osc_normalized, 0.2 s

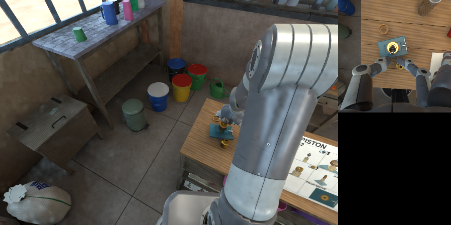R 568 -128 1020, 31 -12 -94, -36 -93 0, 12, tips 0 -20 174, 30 123 159, 0 15 175, -30 123 158. Base. Head 4 50. Camera 18 162 1723, 64 4 -77, 7 -100 0

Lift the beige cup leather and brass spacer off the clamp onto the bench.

[0.069, 0.014, 0.009, -0.020, -0.040, -0.013, 0.70, 0.000, 0.000, 0.000, 0.000, 0.000, 0.000, 0.000, 0.000, 0.000, 0.000, 0.000, 0.000, 0.000, 0.000, 0.000, 0.000, 0.000]
